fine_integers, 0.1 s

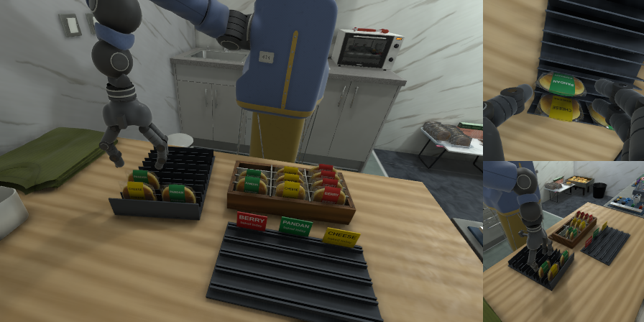R 763 -258 132, 0 0 -100, -42 91 0, 86, tips 0 -55 177, 15 53 178, -15 54 178. Base. Camera 1167 160 503, -79 -23 -57, -31 95 5
76257,-25751,13226,-6685,30677,62,8585,0,-5497,17675,1517,5309,17802,-1517,5367,17790,0,0,0

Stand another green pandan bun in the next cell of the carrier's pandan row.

76382,-25967,12907,-6666,30642,-32,8574,0,-5483,17650,1517,5303,17799,-1517,5369,17804,0,-3,-1
